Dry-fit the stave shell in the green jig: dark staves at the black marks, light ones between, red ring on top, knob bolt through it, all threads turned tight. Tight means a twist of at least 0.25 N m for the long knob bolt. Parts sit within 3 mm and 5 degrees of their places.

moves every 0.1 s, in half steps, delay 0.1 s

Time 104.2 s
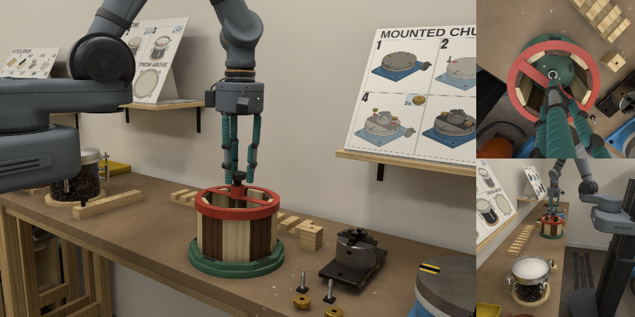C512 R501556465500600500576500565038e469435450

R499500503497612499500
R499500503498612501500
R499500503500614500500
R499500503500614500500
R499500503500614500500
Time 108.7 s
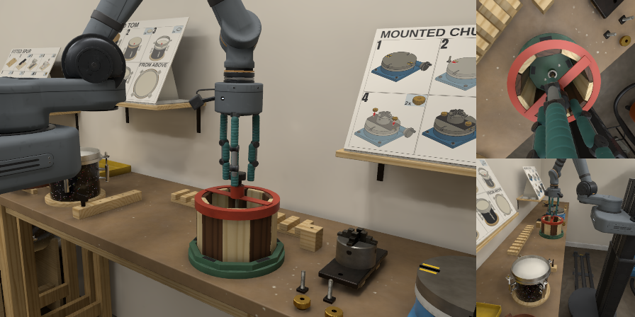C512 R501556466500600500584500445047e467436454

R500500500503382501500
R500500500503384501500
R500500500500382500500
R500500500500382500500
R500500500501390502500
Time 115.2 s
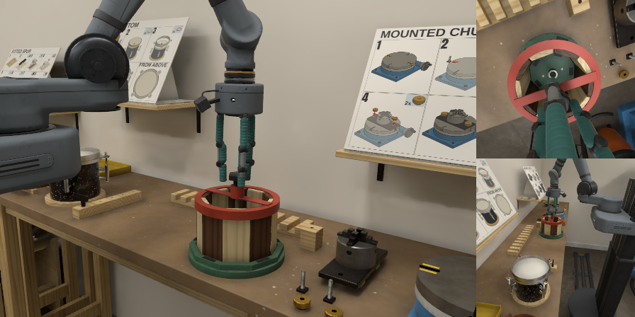C512 R501557465500600500599500487047e468436453

R500500500501384502500
R500500500501384502500
R500500500503392501500
R500500500502432499500
hold
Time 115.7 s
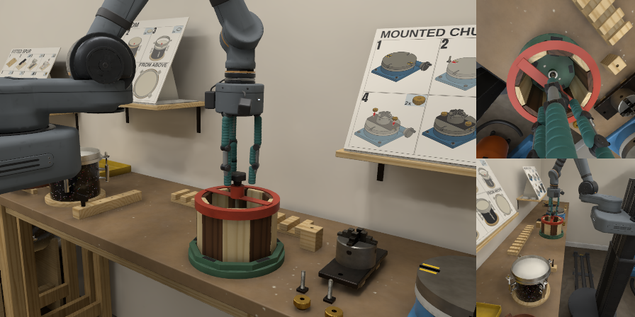C512 R501557465500600500558500581047e470435450

R498500501500498500500
hold
R500500500500502500481
hold
hold
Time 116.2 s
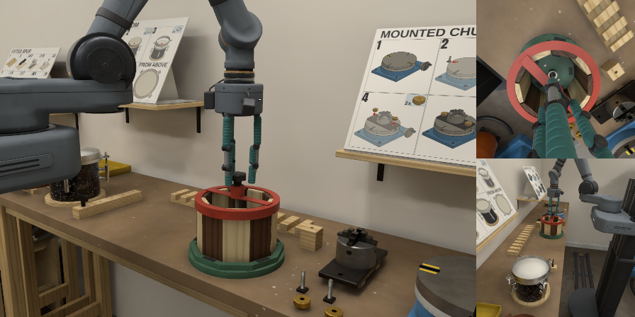C512 R501557465500600500558500582044e470435450

hold
hold
hold
R500500500501508502500
R500500500501550502500
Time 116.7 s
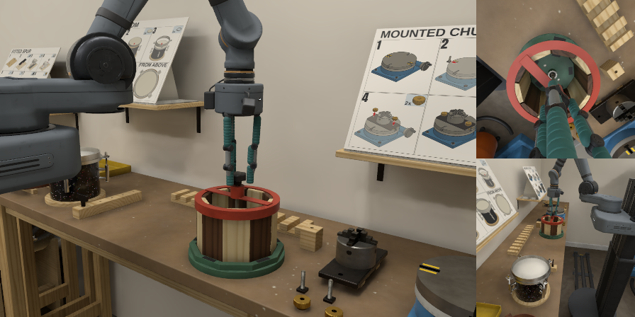C512 R501557465500600500558500581038e470435450

R500500500500594500500
R500500500498612501500
R498500501498616501500
R498500501500618500500
R498500501500618500500
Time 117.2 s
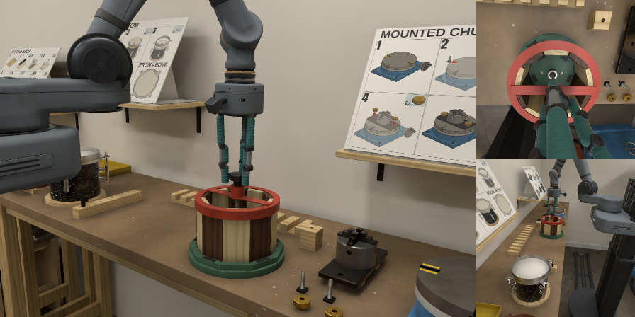C512 R501557465500600500600500503038e469436452

R498500501500616500500
R498500501500618500500
R498500501498618501500e489506517
R498500501498616501500
R498500501498616501500
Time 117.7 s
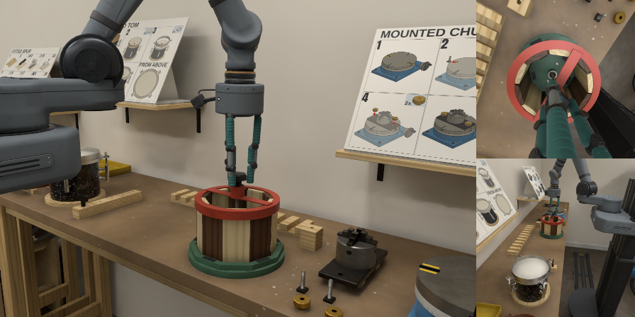C512 R501557465500600501546501411038e467436454

R498500501498618501500
R499500503498618501500
R499500503498618501500
R499500503498616501500
R499500503498616501500
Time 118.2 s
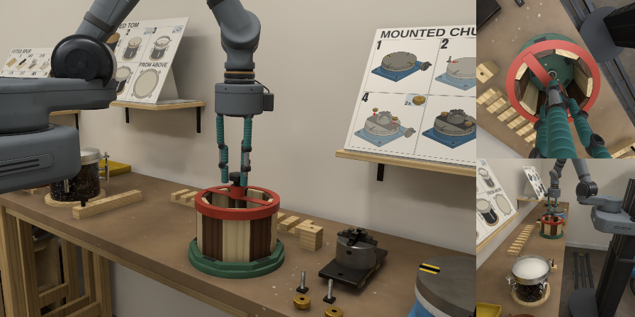C512 R501557465500600501440501420038e465437457

R499500503498616501500
R501500502498618501500
R501500502498618501500
R501500502498616501500
R501500502498618501500
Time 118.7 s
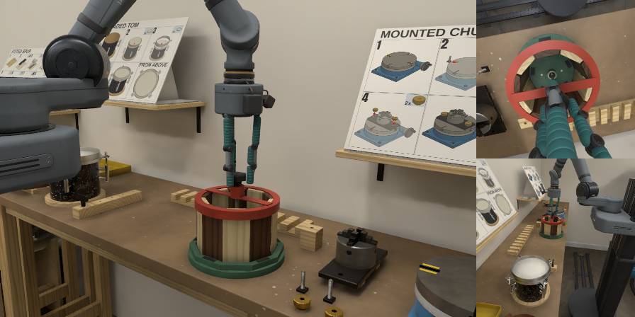C512 R501557465501600500402500519038e463439458

R500502500498618501500
R500502500498618501500
R500502500498608501510
R500502500498568501509
hold
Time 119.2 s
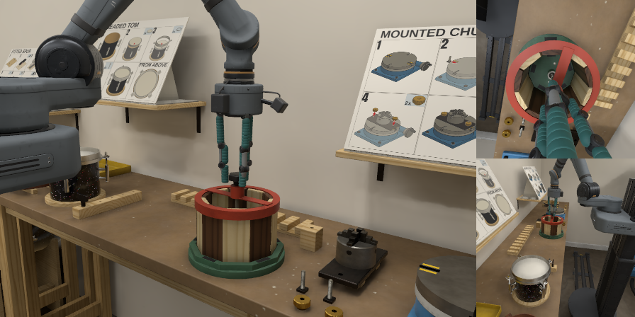C512 R501557465501600500467500594040e461440460

hold
R500498500500492500500
R500498500500450500500
R501500502500406500500
R501500502500386500500
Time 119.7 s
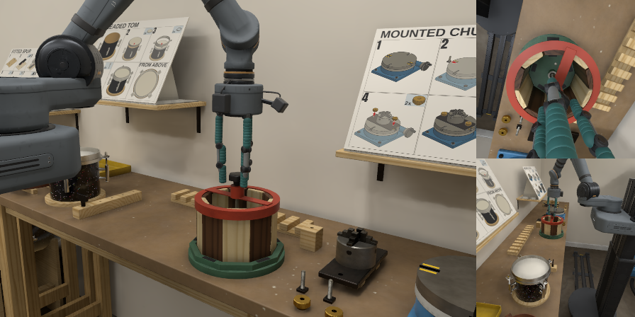C512 R501557465500600500448501585047e461440460

R500500500501382502500
R500500500501382502500
R500500500502382499500
R500500500502384499500
R499500498500384500500
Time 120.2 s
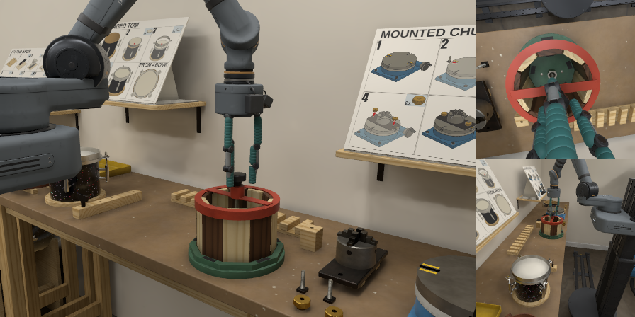C512 R501557465501600500401501490047e463439459

R500500500501382502500
R500500500501382502500
R500500500503384501500
R500500500503384501500
R500500500502384499500
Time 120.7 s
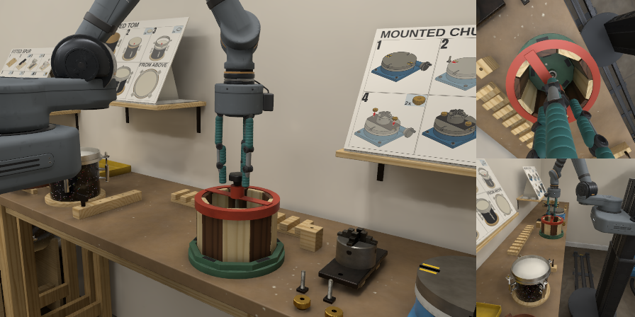C512 R501557465500600500466500406047e465438457

R500500500500382500500
R500500500501382502500
R500500500501384502500
R499500498503384501500
R500500500503382501500
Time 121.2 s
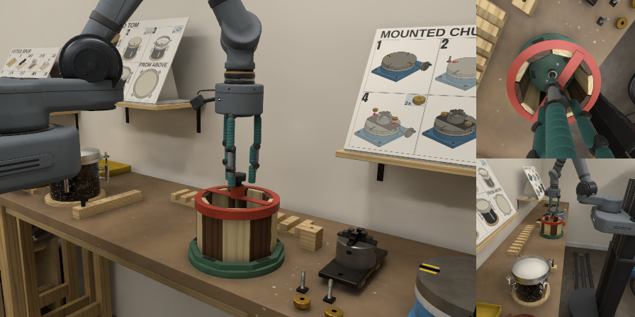C512 R501557465500600500569500428047e467436455

R500500500500382500500
R500500500500384500500
R500500500501384502500
R500500500501384502500
R502500499502382499500
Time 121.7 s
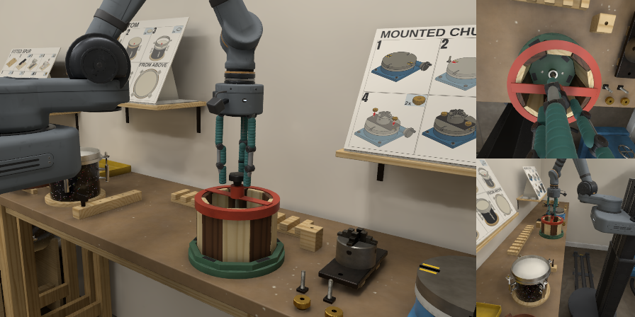C512 R501557465499600500595501531047e469436452

R500500500502390499500
R499500498501432502500
hold
R500500500500498500500
hold
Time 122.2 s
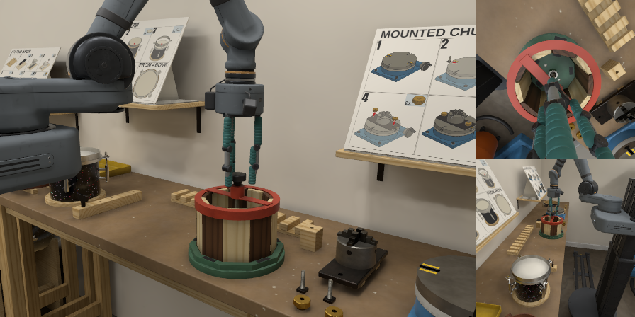C512 R501557465499600500557501582047e470436450

hold
R500500500500502500481
hold
hold
hold
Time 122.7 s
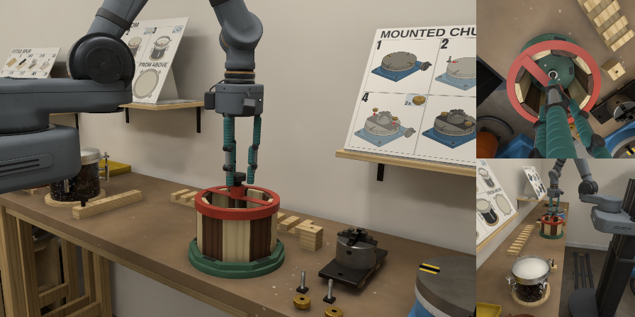C512 R501557465500600500558500582039e470436450

hold
hold
R500500500500508500500
R500500500500548500500
R500500500500594500500
